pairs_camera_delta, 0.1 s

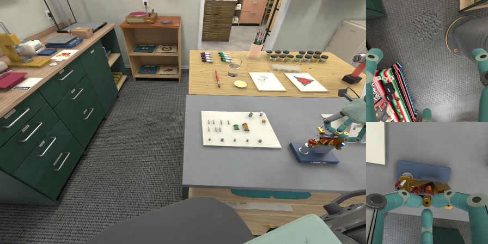R 554 41 560, 0 65 76, 92 30 -26, 16, tips 0 -16 133, 14 8 133, -14 8 132. L -519 62 173, 0 71 71, 95 -22 22, 142, tips 0 82 147, 71 -41 147, -71 -41 147. Base. Head -18 45. Camera 565, 0 -70 -71

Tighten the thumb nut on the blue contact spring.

R: position x=+0 y=-4 z=-3 rotation rx=+0.4 ry=-13.4 rz=-16.3 grip=+1 thumb thumb_x=+0 thumb_y=+0 thumb_z=+0 index index_x=+0 index_y=+0 index_z=+0 middle middle_x=-1 middle_y=+0 middle_z=+0 | L: position x=+0 y=+0 z=+0 rotation rx=+0.1 ry=+0.0 rz=+0.0 | base forward=+0 left=+0 turn_left=+0.0 | head pan=+0.1 tilt=+0.0
